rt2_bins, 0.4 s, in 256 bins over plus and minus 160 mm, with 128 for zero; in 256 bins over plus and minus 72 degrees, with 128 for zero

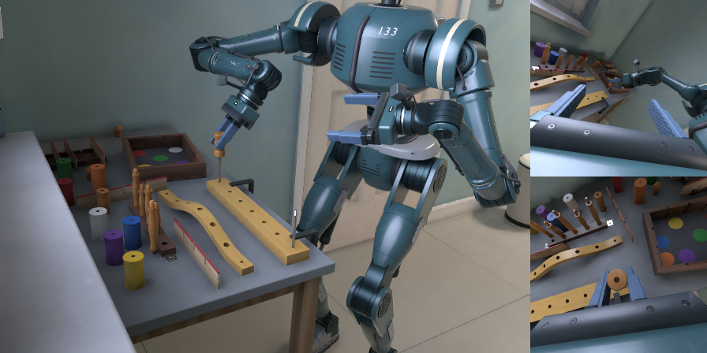R 438 -198 136, 57 -23 -79, -39 -92 -1, 27. L 386 130 274, 25 -95 -16, -86 -30 42, 110. Base. Camera 1257 698 586, -68 -61 -41, -68 73 5

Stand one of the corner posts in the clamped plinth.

0 128 128 99 128 128 128 254 128 128 128 128 128 128 0 128 128 128
